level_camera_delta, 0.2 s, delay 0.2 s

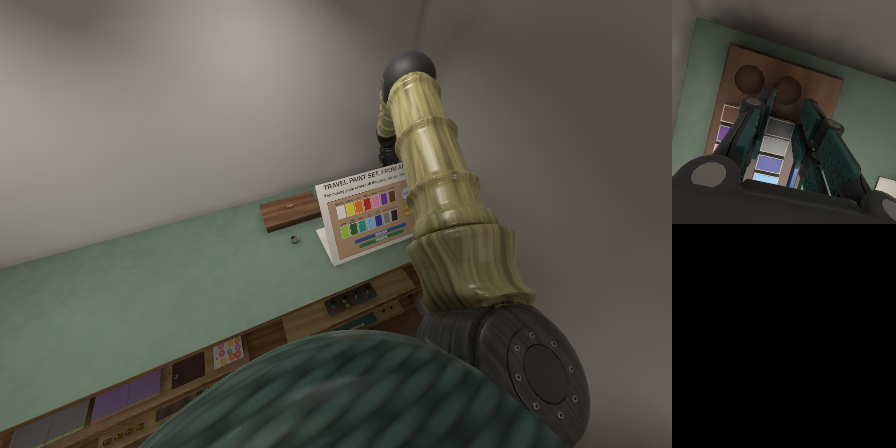R 279 675 967, 29 95 12, 40 -1 -92, 29. Base. Head -33 48. Camera 726, 0 74 67, 100 0 0

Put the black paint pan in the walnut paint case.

R501507499500500500493 B500500500
